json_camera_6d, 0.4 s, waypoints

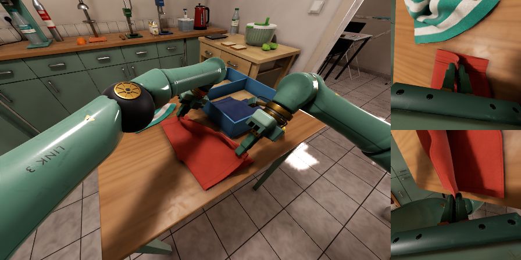R 134 62 383, -56 76 32, 66 18 73, 3. L -62 -67 545, -55 58 60, 77 7 64, 7. Base. Head 3 46. Camera 399, 0 -70 -72
{"right": {"position": [0.134, 0.062, 0.383], "rotation": [-0.499, -0.621, 0.604, 0.661, 0.178, 0.729], "gripper": 0.003}, "left": {"position": [-0.062, -0.067, 0.545], "rotation": [-0.333, -0.810, 0.483, 0.765, 0.067, 0.640], "gripper": 0.007}, "base": [0.000, 0.000, 0.000], "head": [0.052, 0.798]}

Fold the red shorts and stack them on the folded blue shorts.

{"right": {"position": [0.148, 0.074, 0.407], "rotation": [-0.499, -0.621, 0.604, 0.662, 0.177, 0.728], "gripper": 0.003}, "left": {"position": [-0.054, -0.059, 0.558], "rotation": [-0.325, -0.820, 0.471, 0.764, 0.066, 0.642], "gripper": 0.008}, "base": [0.000, 0.000, 0.000], "head": [0.053, 0.798]}
